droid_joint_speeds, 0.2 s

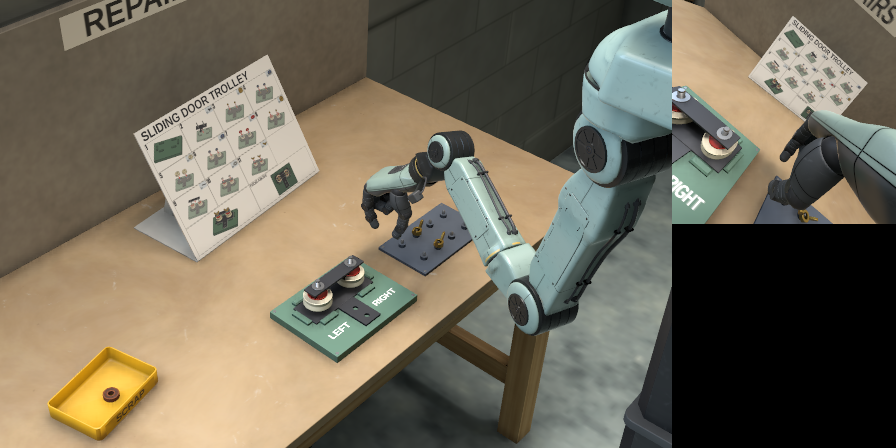R joints 23 10 106 16 -82 -25, 599 -138 105, 1 -1 -100, 100 8 1, 20, tips 20 27 149, 21 80 150, 8 52 89, -14 48 79. Torso joints 778. Base. Camera -394 1164 1390, 51 -60 -62, -75 -66 1

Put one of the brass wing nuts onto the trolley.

[0.24, 0.10, -0.23, 0.20, 0.04, -0.32, 0.83, 0.000, 0.000, 0.000, 0.001, -0.014, -0.003, 0.000, -0.003, -0.005, 0.000, 0.000, 0.000, 0.000, 0.000, 0.000, 0.00]
